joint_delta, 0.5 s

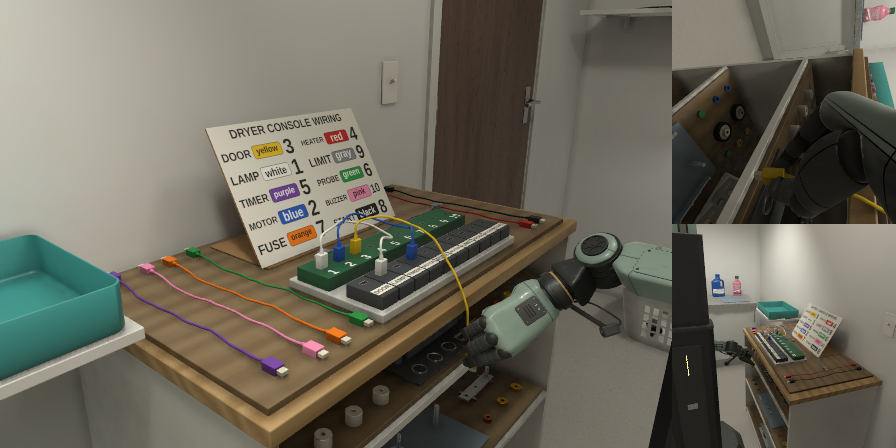R joints 109 -18 101 52 -62 -136, 103 -389 752, -8 -69 -72, 100 -9 -3, 0, tips 18 42 148, 22 66 150, 8 53 77, -13 50 69. Torso joints 697. Base. Camera 884 -50 1267, -73 -60 -32, -63 77 0

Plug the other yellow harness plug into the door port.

R437430684383472662500t507532487i506470485m500500499r500502499 B500500500
